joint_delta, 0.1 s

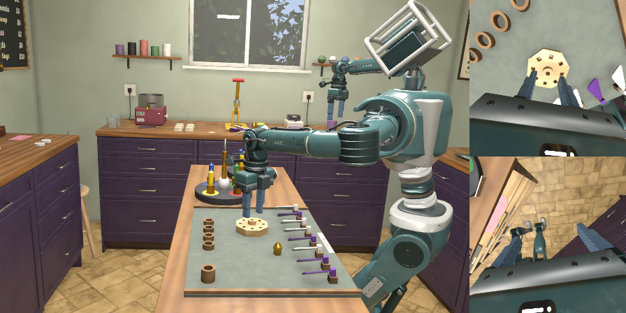R joints -22 128 34 113 -55 83 -141, 383 -291 1140, 0 0 -100, 0 -100 0, 110. L joints 86 101 -94 115 87 -83 3, 303 485 947, 0 0 -100, -19 -98 0, 42. Torso joints 419. Base. Camera -249 1377 1368, 56 -80 -24, -81 -58 4

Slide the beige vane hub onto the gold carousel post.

L496498496502492506505500 B500500500
